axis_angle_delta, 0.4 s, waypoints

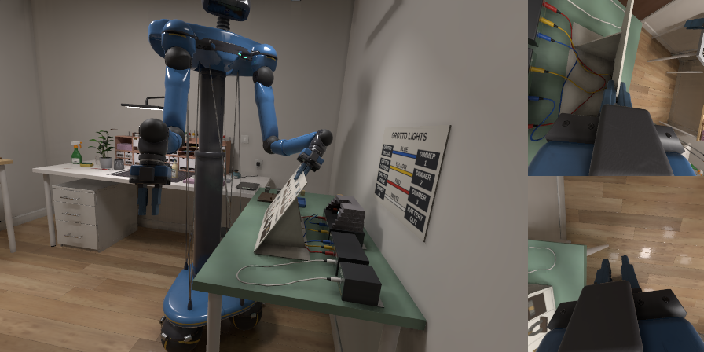R 592 -375 179, 31 -10 -95, -37 -93 -3, 22. L 532 171 239, 19 -65 -74, -49 -71 50, 7. Base. Camera 1274 -413 422, -85 49 -20, 48 87 8

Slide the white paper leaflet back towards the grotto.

left position: -0.3 0.4 0.0; rotation: 0.18 -0.07 0.98 0.5; gripper: 0.0
base: 0.0 0.0 0.0
